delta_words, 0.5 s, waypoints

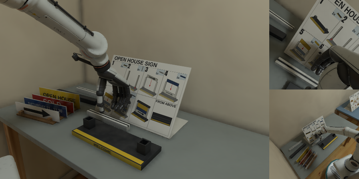R -105 386 834, -9 99 -13, 60 16 78, 51, tips 21 30 177, 30 103 178, 6 101 178, -18 101 173, -39 109 155. Base. Camera 467, 1 34 94, 100 -2 0

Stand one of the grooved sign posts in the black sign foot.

R left 2 down 16 away 10 tipaway 1 ccw 1 close 18t500509500i500490500m500492500r500493500l500488500 B500500500
